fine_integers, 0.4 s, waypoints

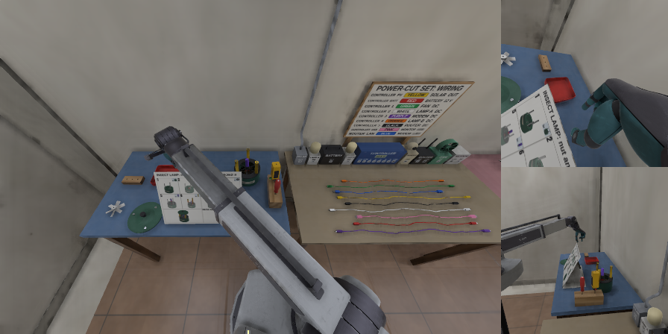R 429 679 312, -2 -1 -100, 61 79 -2, 22, tips 15 18 122, 15 73 123, 6 36 87, -8 32 78, -18 32 70. Base. Camera 28 193 893, 62 17 -77, 27 -96 0
42858,67920,31196,-9994,-29574,298,2159,1482,1790,12238,1520,7260,12311,626,3638,8735,-822,3169,7826,-1790,3232,7035,0,0,0

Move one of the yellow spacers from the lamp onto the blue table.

50332,61038,31170,-10014,-29663,235,2025,1494,2005,12219,1521,7163,12294,617,3664,8682,-821,3154,7771,-1731,3225,6996,7,-10,0
